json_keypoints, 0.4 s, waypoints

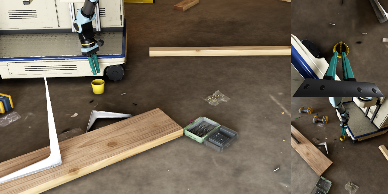R 243 -372 111, 18 -10 -98, -65 -76 -4, 14. Camera 446 -1980 924, 2 86 -52, 100 -3 -1
{"arm": {"points": [221.2, -360.6, 228.6, 254.0, -359.1, 111.9, 231.9, -385.3, 110.4]}}

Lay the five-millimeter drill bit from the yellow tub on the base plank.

{"arm": {"points": [223.2, -357.5, 158.1, 263.9, -370.1, 44.6, 243.3, -397.5, 45.4]}}
